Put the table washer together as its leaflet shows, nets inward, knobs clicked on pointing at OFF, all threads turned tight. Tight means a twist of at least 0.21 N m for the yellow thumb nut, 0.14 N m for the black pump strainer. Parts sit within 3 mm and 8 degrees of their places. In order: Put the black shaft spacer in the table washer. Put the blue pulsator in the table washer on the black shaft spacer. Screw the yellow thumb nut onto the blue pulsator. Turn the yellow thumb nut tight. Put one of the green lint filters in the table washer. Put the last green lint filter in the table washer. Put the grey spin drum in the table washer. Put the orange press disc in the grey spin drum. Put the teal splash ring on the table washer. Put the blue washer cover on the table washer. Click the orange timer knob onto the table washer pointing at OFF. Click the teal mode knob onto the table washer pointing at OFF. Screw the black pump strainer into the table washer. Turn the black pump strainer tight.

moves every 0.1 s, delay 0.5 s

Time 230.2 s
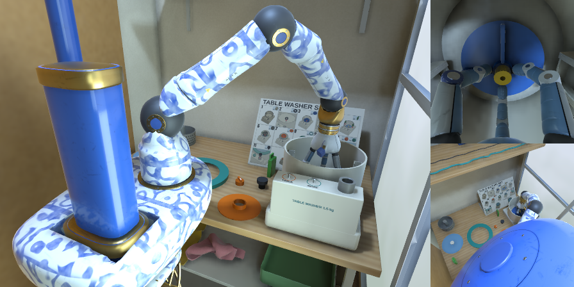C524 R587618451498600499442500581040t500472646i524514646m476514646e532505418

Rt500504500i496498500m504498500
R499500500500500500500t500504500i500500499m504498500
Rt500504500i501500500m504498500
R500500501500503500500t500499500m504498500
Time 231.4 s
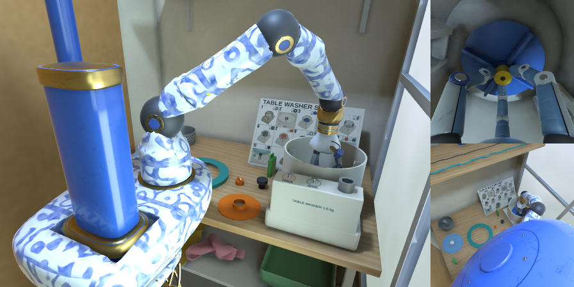C524 R587618451499600499415500553022t500481646i519510646m486509646e533508413

R500499499501558500500
R499500499500558500500
R499499499500558500500
R499499500500557500500
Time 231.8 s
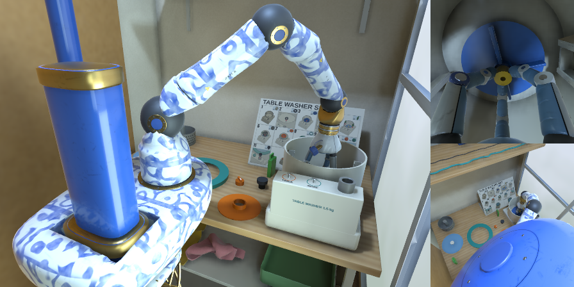C524 R587618451499600499482501598021t500482646i518510646m486509645e531505420

R499500500500558500500
R499500500500558500500
R499499500500558500500
R499500501501558500500
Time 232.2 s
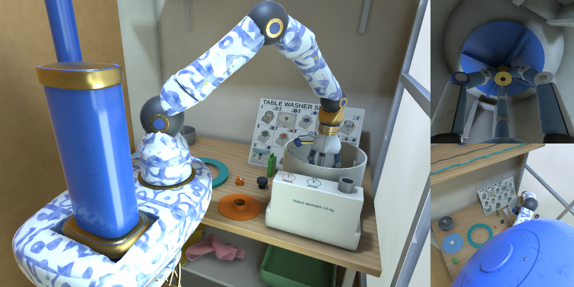C524 R587618450499600499562502578021t500482646i518510646m486509645e530503426

R499500501500558500500
R499499501500557500500e496500514
R499500501500558500500
R499500501500556500500
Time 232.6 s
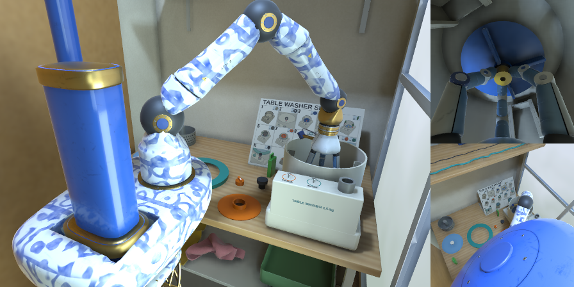C524 R586618450499600499600501505021t500482646i518510646m486508645e528501434

R500499502500549500500m522484484
R500499501500538500500t500514493i481490490m515486490
R500500501500521500500t500515492i478490488m516484488
R501500501500508500500t500518491i475490486m518482486
